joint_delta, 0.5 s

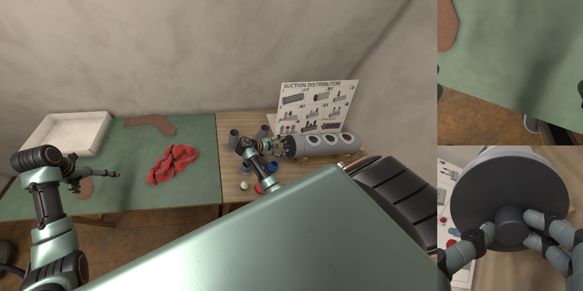R joints -2 8 89 -66 -102 -143, 355 -505 91, -22 -94 -26, -81 33 -49, 22, tips 0 -20 144, 12 20 146, -12 19 146. L joints 20 21 96 22 -111 92, 520 352 119, 9 0 -100, 0 -100 0, 126, tips 0 75 145, 12 -74 147, -12 -74 147. Torso joints 815. Base. Head -24 56. Camera 119 -27 714, 51 -23 -83, -41 -91 0

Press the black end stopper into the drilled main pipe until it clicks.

R499500500500500500517t500491500i500509500m500510500 L501500499500500500500 B500500500
